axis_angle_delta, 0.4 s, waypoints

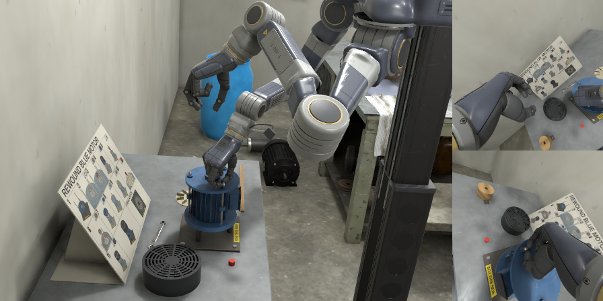R 402 47 190, 0 -1 -100, 72 70 -1, 1, tips 14 35 107, 18 56 108, 6 45 63, -10 43 56, -22 42 51. L 444 165 472, 2 1 -100, -98 17 -2, 26, tips 15 -27 124, 24 -67 125, 7 -67 125, -10 -40 66, -21 -39 59. Base. Camera 406 1308 898, -1 -90 -43, -100 -2 5

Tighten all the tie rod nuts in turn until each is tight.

right position: -0.5 0.1 -0.1; rotation: 0.02 0.00 -1.00 16.7; gripper: 0.0; thumb: 0.8 2.6 -1.9; index: 0.6 -2.3 -2.0; middle: 0.0 -0.1 0.1; ring: 0.0 -0.1 0.0; little: 0.0 0.0 0.0
left position: 0.0 -0.1 0.0; rotation: -0.05 -0.54 -0.84 0.1; gripper: 2.6; index: 0.0 0.0 -0.1; middle: 0.0 0.0 0.0; ring: 0.0 0.0 0.0; little: 0.0 0.0 0.0
base: 0.0 0.0 0.0
